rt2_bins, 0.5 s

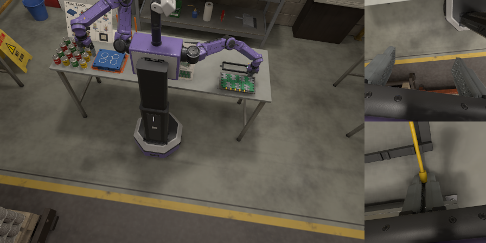R 304 -766 20, 1 0 -100, -1 -100 0, 10. L -7 472 356, 0 0 -100, -29 -96 0, 94. Base. Camera -1134 -247 1525, 51 0 -86, 13 -99 7

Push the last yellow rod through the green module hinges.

0 137 128 152 128 128 128 255 128 128 128 128 128 128 0 128 128 128
